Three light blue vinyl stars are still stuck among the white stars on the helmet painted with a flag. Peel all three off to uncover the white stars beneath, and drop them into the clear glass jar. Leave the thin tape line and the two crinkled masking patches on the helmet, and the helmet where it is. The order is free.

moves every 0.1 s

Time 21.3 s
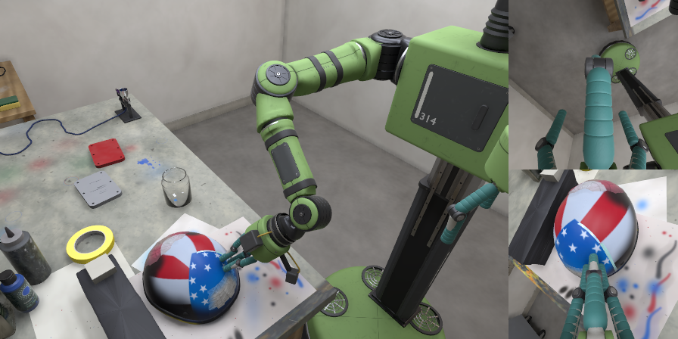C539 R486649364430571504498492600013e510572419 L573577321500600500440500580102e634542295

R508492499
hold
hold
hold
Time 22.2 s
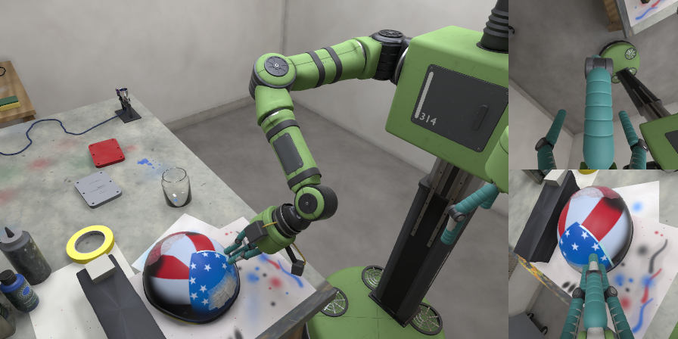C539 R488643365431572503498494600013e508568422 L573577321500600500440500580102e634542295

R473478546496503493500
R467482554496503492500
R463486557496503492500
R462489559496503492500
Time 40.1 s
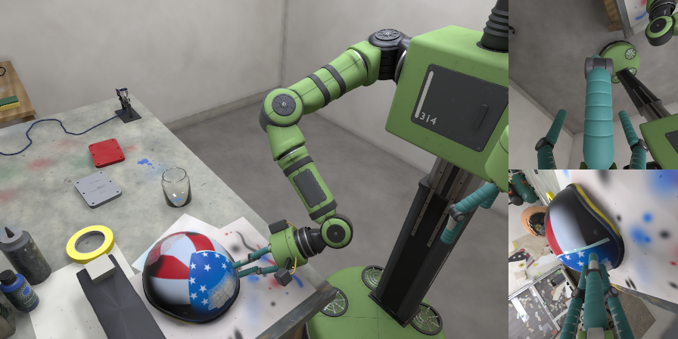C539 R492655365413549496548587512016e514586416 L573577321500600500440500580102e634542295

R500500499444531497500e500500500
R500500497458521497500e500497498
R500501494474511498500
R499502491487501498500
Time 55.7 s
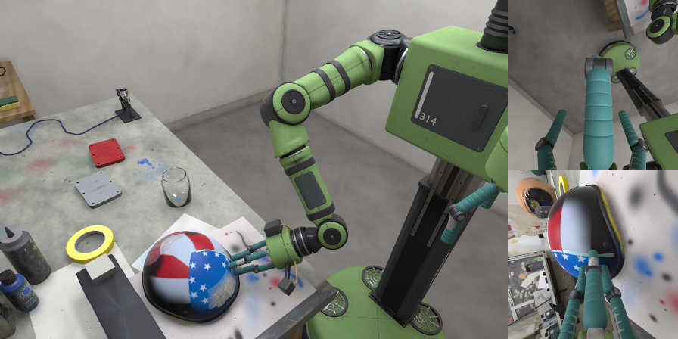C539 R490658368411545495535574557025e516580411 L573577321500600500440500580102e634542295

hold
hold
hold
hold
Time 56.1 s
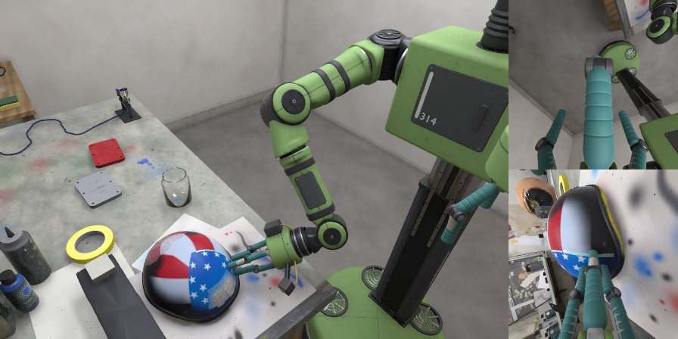C539 R490658368411545495535574557025e516580411 L573577321500600500440500580102e634542295

hold
hold
hold
hold
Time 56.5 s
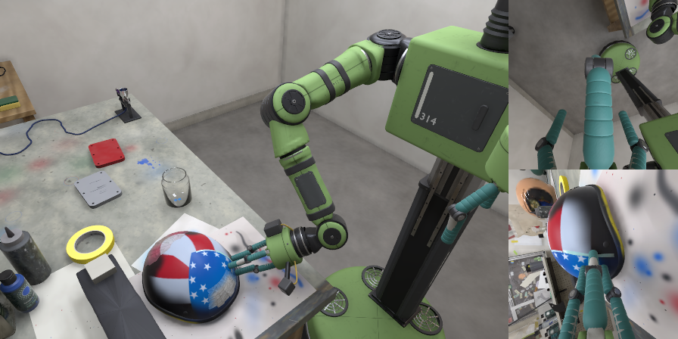C539 R490658368411545495535574557025e516580411 L573577321500600500440500580102e634542295

hold
hold
hold
hold
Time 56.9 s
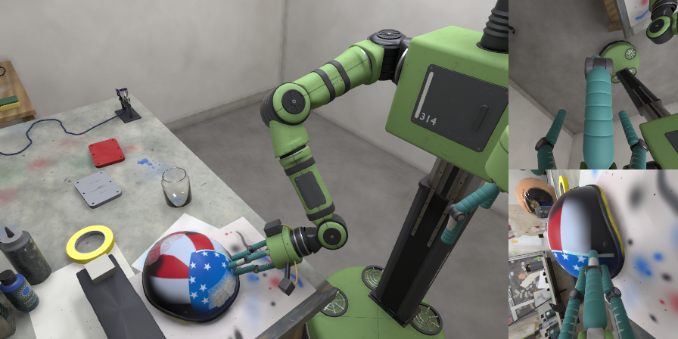C539 R490658368411545495535574557025e516580411 L573577321500600500440500580102e634542295

hold
hold
hold
hold
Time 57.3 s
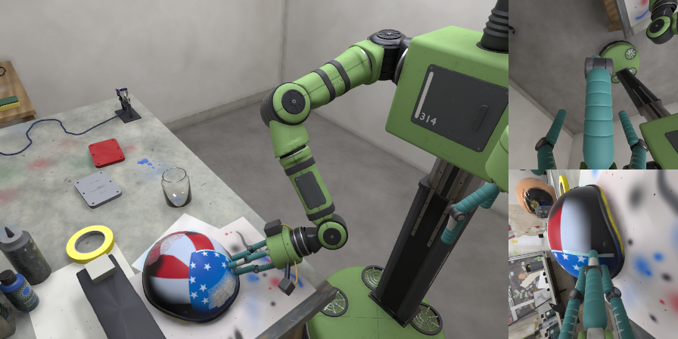C539 R490658368411545495535574557025e516580411 L573577321500600500440500580102e634542295

hold
hold
hold
hold
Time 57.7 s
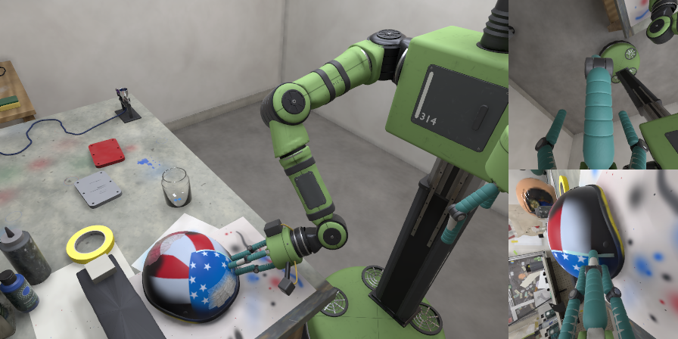C539 R490658368411545495535574557025e516580411 L573577321500600500440500580102e634542295

hold
hold
hold
hold
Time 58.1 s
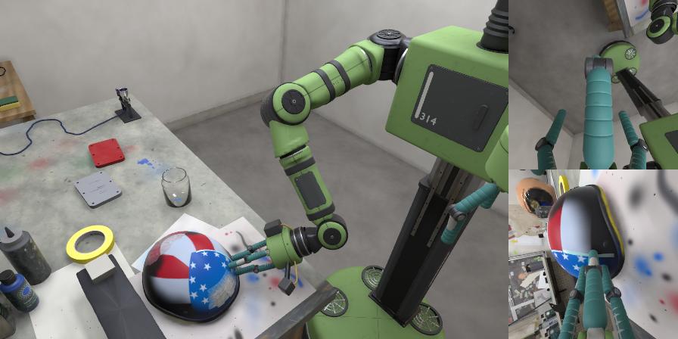C539 R490658368411545495535574557025e516580411 L573577321500600500440500580102e634542295

hold
hold
hold
hold
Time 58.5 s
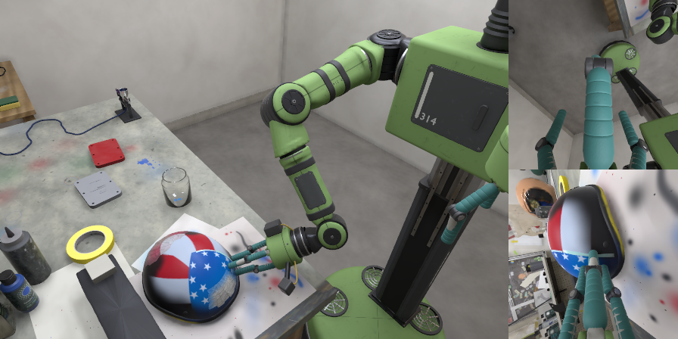C539 R490658368411545495535574557025e516580411 L573577321500600500440500580102e634542295

hold
R500501500498501500500
R500502500495502501500
R500503500493503501500
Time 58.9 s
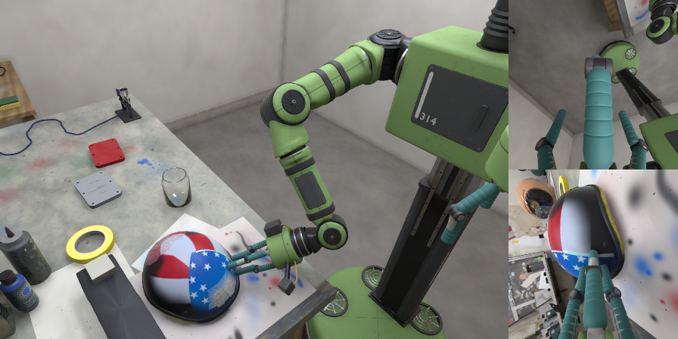C539 R490658368411545495535575555024e516580411 L573577321500600500440500580102e634542295

R500503500493503501500
R500503500495502501500
hold
hold
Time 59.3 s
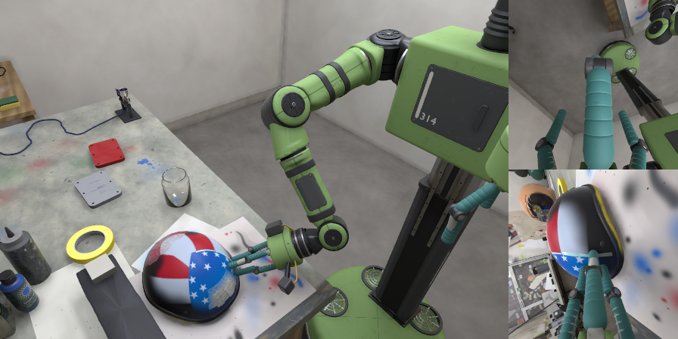C539 R490658368410544495536579550024e516582411 L573577321500600500440500580102e634542295

hold
hold
R499500500502499500500
R499500500504498500500
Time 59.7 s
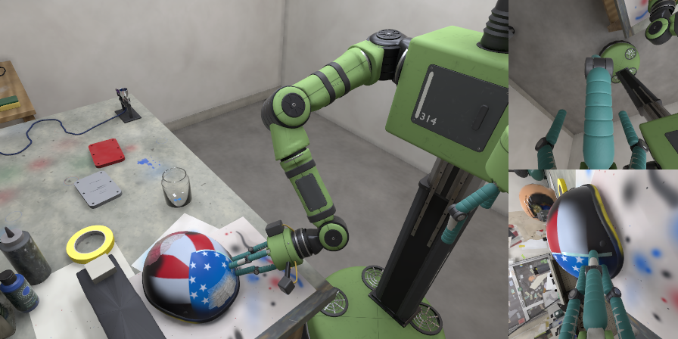C539 R490658368410544495536579549024e516582411 L573577321500600500440500580102e634542295

R499500500505498500500
hold
hold
hold
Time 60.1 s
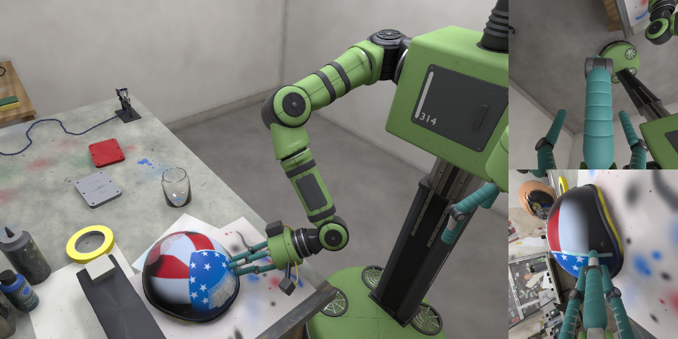C539 R490658368410544495535577553024e516582410 L573577321500600500440500580102e634542295

hold
R499501500500500500496
hold
hold
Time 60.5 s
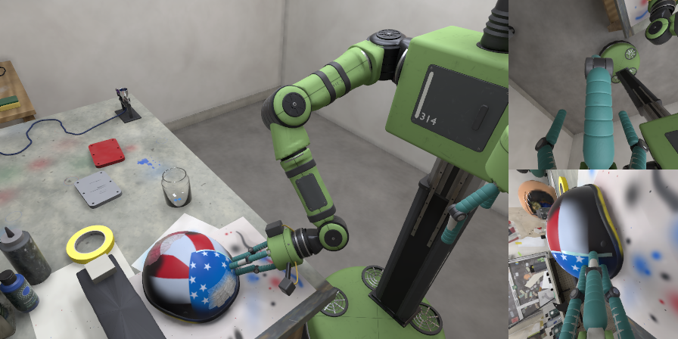C539 R490658368410544495535577554020e516582410 L573577321500600500440500580102e634542295

hold
hold
hold
R499500501500500500492
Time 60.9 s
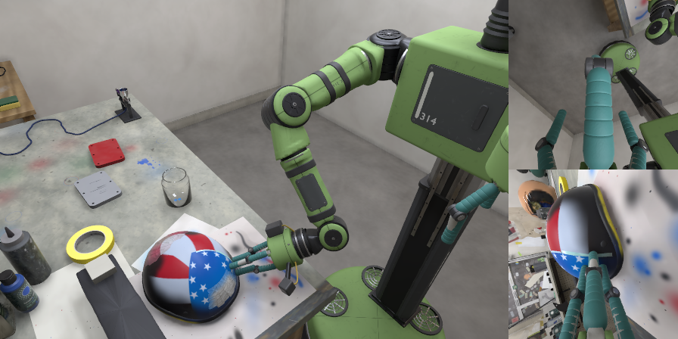C539 R490658368410544495535577554020e516582410 L573577321500600500440500580102e634542295

hold
hold
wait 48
R499500501
R499500503
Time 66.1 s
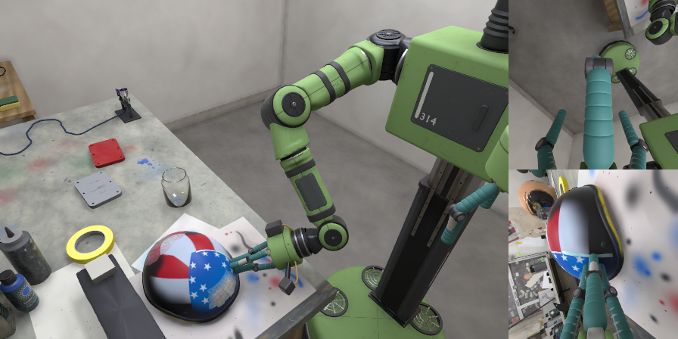C539 R490658368410544495534577554012e516582411 L573577321500600500440500580102e634542295

R499500504
R499500504
R499500504
R499500503
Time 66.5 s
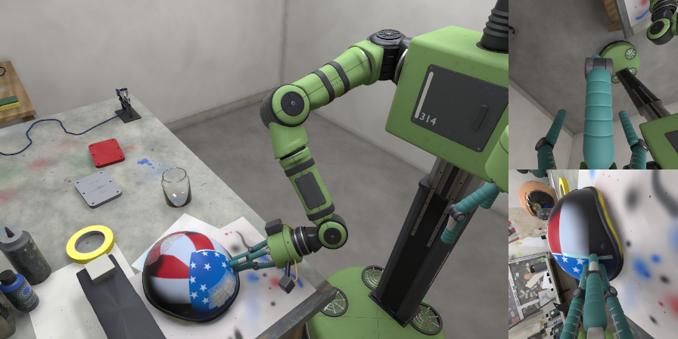C539 R490658369410544495534577554012e516581411 L573577321500600500440500580102e634542295

hold
hold
hold
hold
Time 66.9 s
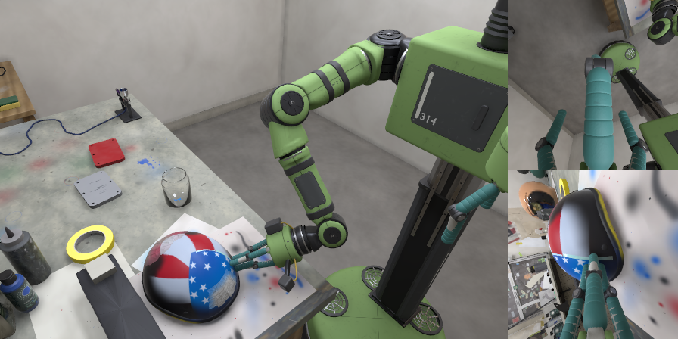C539 R490658370410544495534577554012e515581412 L573577321500600500440500580102e634542295

hold
R499500501500500501500
hold
hold
R499501500
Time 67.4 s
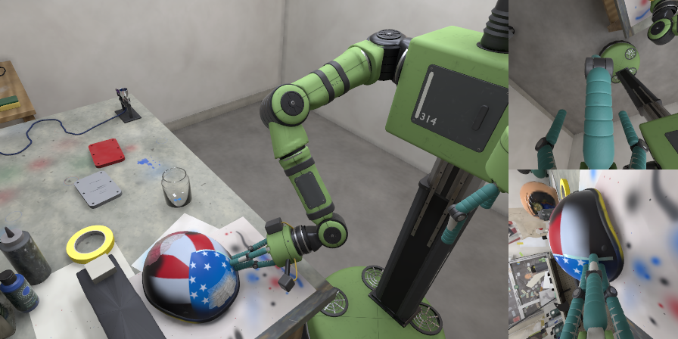C539 R490658370410543495534577554012e515581411 L573577321500600500440500580102e634542295

hold
hold
hold
hold
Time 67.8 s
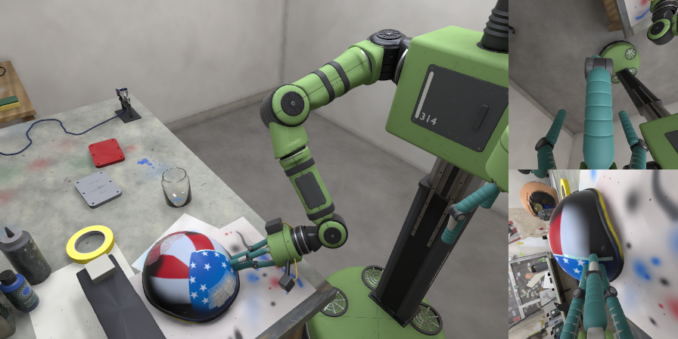C539 R490658370410543495534578553012e515581411 L573577321500600500440500580102e634542295

hold
hold
hold
hold
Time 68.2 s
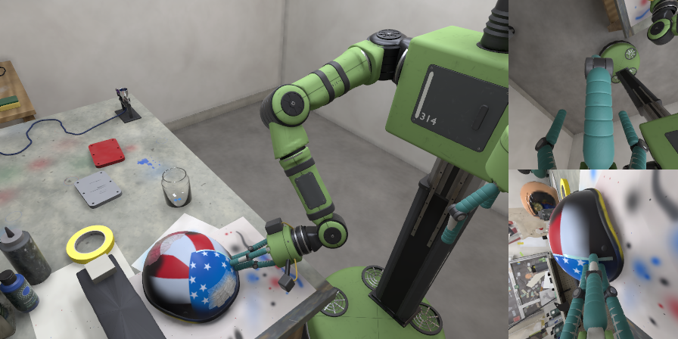C539 R490658370410543495534578553012e515581411 L573577321500600500440500580102e634542295

hold
hold
hold
hold
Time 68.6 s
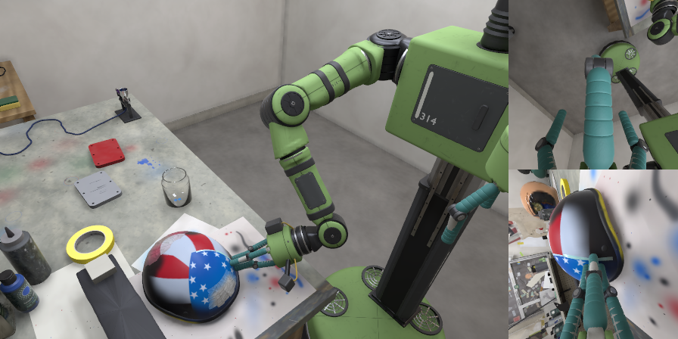C539 R490658370410543495534578554012e515581411 L573577321500600500440500580102e634542295

hold
hold
R499500500
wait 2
R500500499
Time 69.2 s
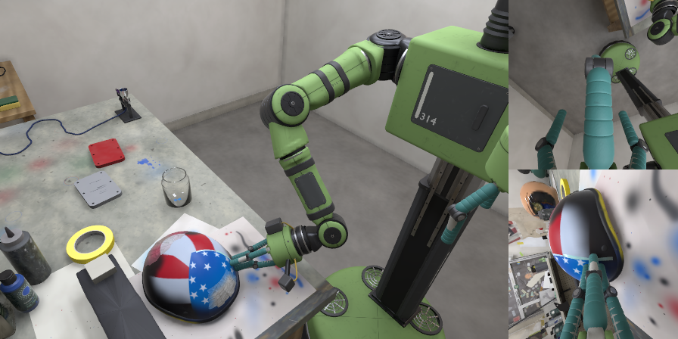C539 R490658370410543494534577554012e515581411 L573577321500600500440500580102e634542295

hold
hold
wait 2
R500499499
hold
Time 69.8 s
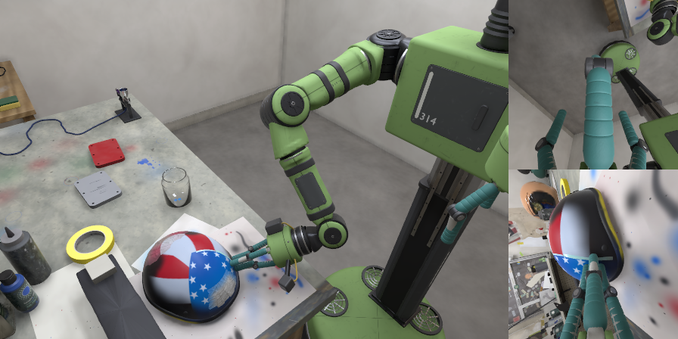C539 R490658370410543495534577554012e516581411 L573577321500600500440500580102e634542295

hold
hold
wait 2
R502499500
R504498501
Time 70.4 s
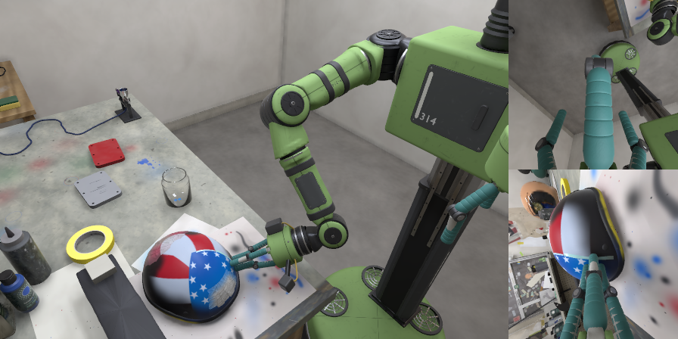C539 R490658369410543495534577554012e516581411 L573577321500600500440500580102e634542295

R505497500500500500506
R504498498499499500500
R503499496499499499500
R502499494498498499500
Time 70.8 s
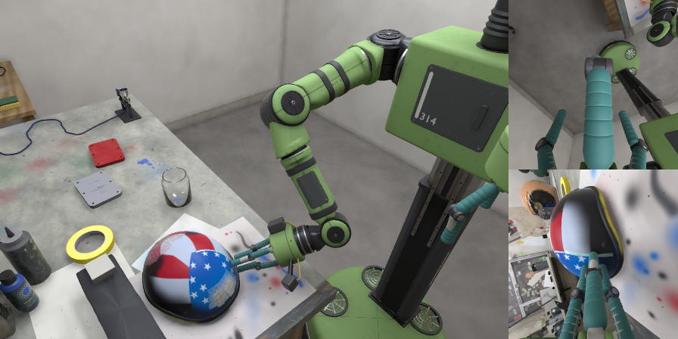C539 R492657369410543494534578553018e516581411 L573577321500600500440500580102e634542295

R501499493498498498500
hold
R500500496
R500500498500499500500
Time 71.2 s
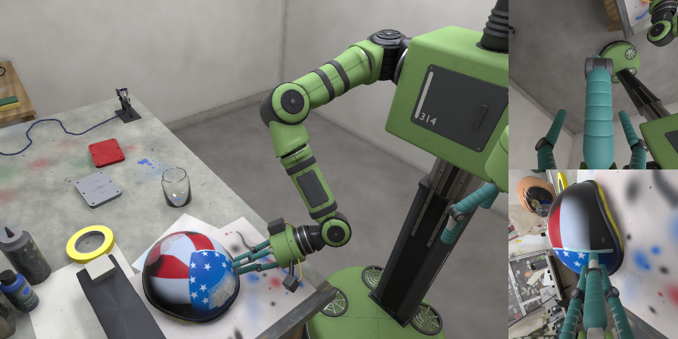C539 R492657367411544492534578553018e515580411 L573577321500600500440500580102e634542295

hold
hold
hold
R499501503505498502500
R498502506511495503500
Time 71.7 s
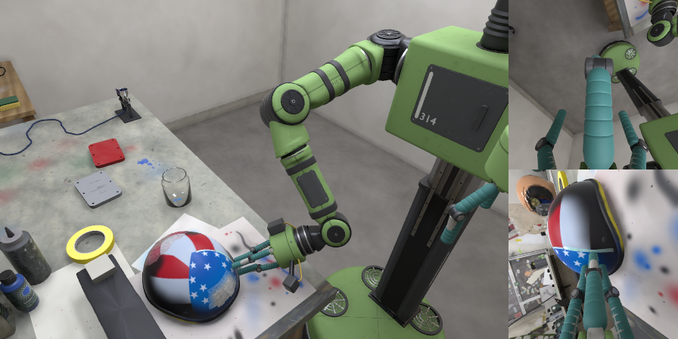C539 R492657367411544491533578553018e516580411 L573577321500600500440500580102e634542295

R498502508516493505500
R498502508517493505500
R498502506513494504500
R497502503
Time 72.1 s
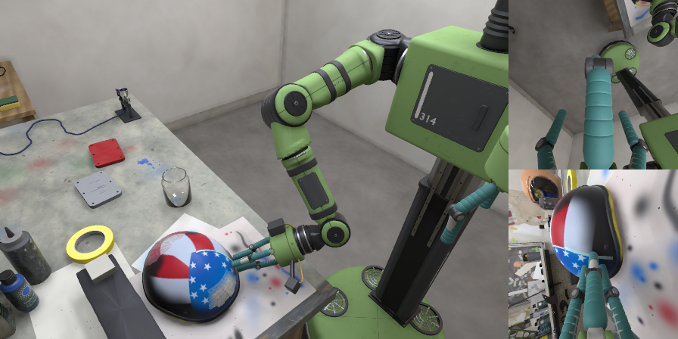C539 R491658369409541492526570566018e516580409 L573577321500600500440500580102e634542295

hold
hold
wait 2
R499500501
hold
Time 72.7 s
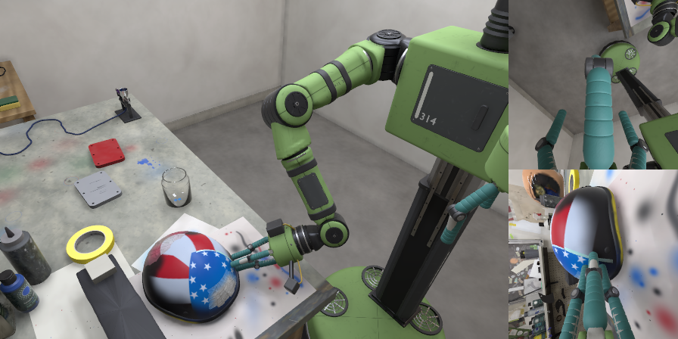C539 R490658370409541491523568570018e517580409 L573577321500600500440500580102e634542295

R498501501501500500500
R497501501
hold
hold
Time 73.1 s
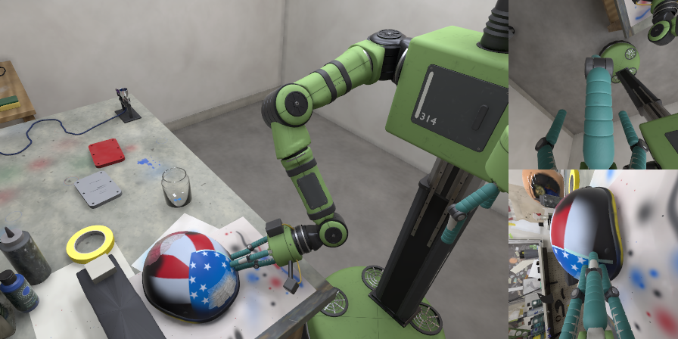C539 R490658370409541491523567570018e516580409 L573577321500600500440500580102e634542295

hold
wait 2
R498500500500500500494
hold
hold
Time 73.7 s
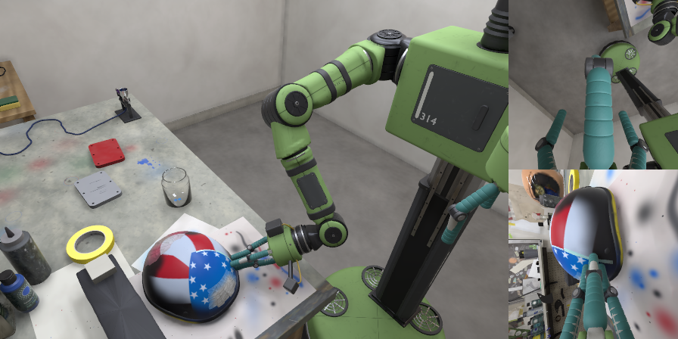C539 R490658370409541491523567570012e516580409 L573577321500600500440500580102e634542295

R499500500
hold
hold
hold
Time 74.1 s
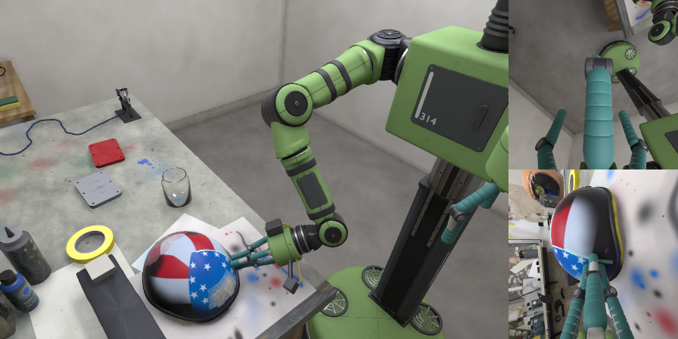C539 R490658370409541491523567570012e516580409 L573577321500600500440500580102e634542295

hold
hold
R499500500500501499500
R499500500500501497500
hold
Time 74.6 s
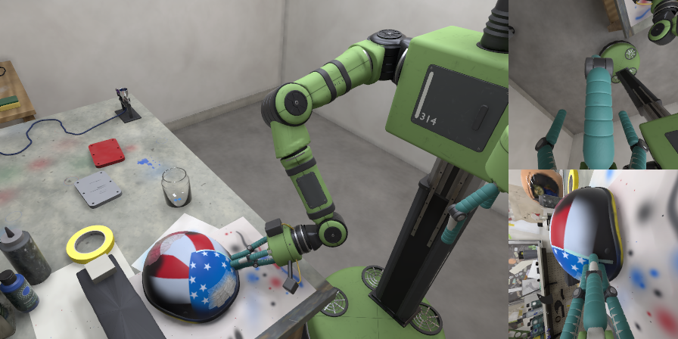C539 R490658370409541492524567570012e516580410 L573577321500600500440500580102e634542295

hold
hold
hold
hold
hold
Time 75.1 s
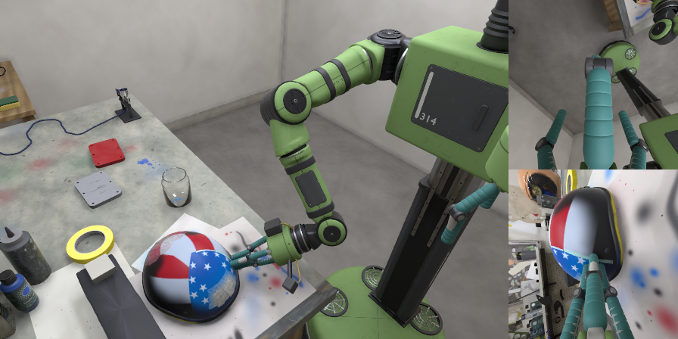C539 R490658370410543492526566570012e516579410 L573577321500600500440500580102e634542295

hold
hold
hold
hold
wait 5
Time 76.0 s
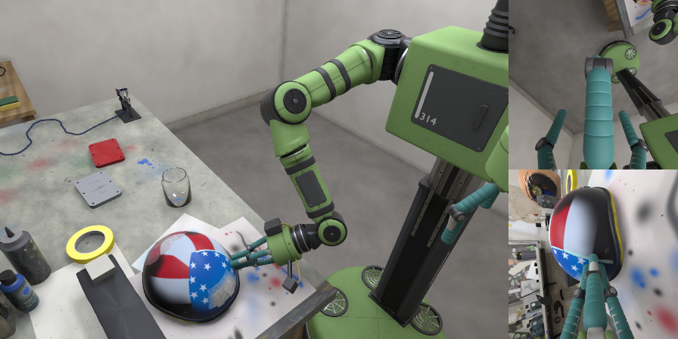C539 R490658370410543492526567570012e516579410 L573577321500600500440500580102e634542295

hold
hold
hold
R499500500500500500504
